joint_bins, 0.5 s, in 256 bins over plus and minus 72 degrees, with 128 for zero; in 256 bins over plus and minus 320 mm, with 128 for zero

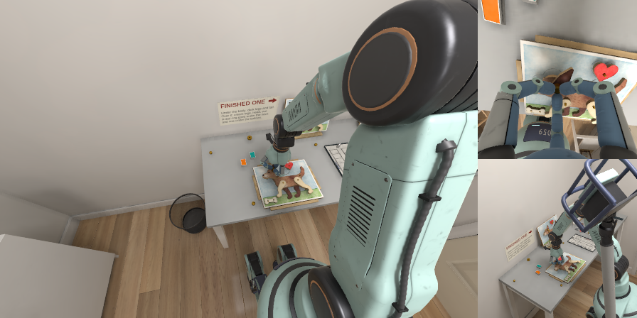R joints 4 17 121 1 32 107, 383 -30 64, 0 0 -100, -37 -93 0, 9, tips 0 -13 133, 11 6 132, -11 6 133. Torso joints 228. Base. Camera 46 195 665, 57 -12 -81, -21 -98 0

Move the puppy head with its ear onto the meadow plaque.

128 131 128 128 125 128 0 128 128 128 128 128 128 128 128 128 128 128 128 128
